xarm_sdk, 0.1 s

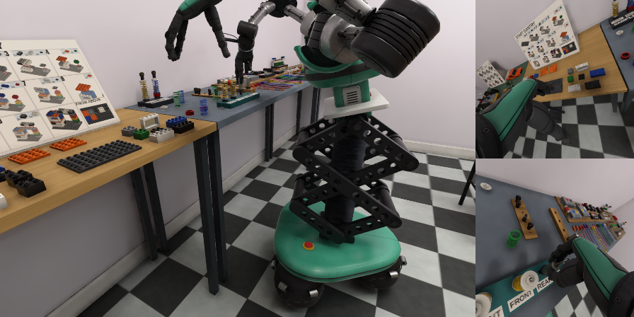R 435 -115 888, 0 0 -100, 43 -90 1, 12, tips 15 33 124, 24 60 125, 6 60 125, -10 43 56, -22 42 51. L 361 431 1021, -1 -1 -100, -98 -19 1, 96, tips 15 12 123, 21 -106 124, 4 -106 125, -13 -107 122, -28 -104 102. Base. Camera 90 1010 1042, 28 -87 -41, -95 -30 -3
right.set_servo_cartesian([435.2, -114.6, 888.3, 179.7, -0.1, 25.4])
right.set_gripper_position(106)
right.move_thumb(15.0, 33.2, 123.9)
right.move_index(23.5, 60.0, 125.3)
right.move_middle(5.6, 60.4, 125.2)
right.move_ring(-10.1, 43.2, 55.6)
right.move_little(-22.1, 42.1, 50.5)
left.set_servo_cartesian([361.5, 431.4, 1021.1, 179.2, -0.4, -78.8])
left.set_gripper_position(850)
left.move_thumb(15.1, 12.0, 123.1)
left.move_index(21.1, -105.7, 124.2)
left.move_middle(4.0, -106.2, 125.3)
left.move_ring(-12.5, -106.9, 121.6)
left.move_little(-28.1, -104.4, 102.2)
base.move(0.0, 0.0, 0.0)

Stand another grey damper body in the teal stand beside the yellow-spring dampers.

right.set_servo_cartesian([435.5, -113.7, 884.2, 178.0, -0.4, 25.4])
right.set_gripper_position(2)
right.move_thumb(16.4, 46.3, 119.6)
right.move_index(22.3, 54.2, 123.0)
right.move_middle(5.4, 54.0, 122.4)
right.move_ring(-10.2, 43.4, 55.5)
right.move_little(-21.4, 41.2, 51.0)
left.set_servo_cartesian([361.5, 431.5, 1021.0, 179.2, -0.4, -78.8])
base.move(-0.1, 0.0, 0.0)
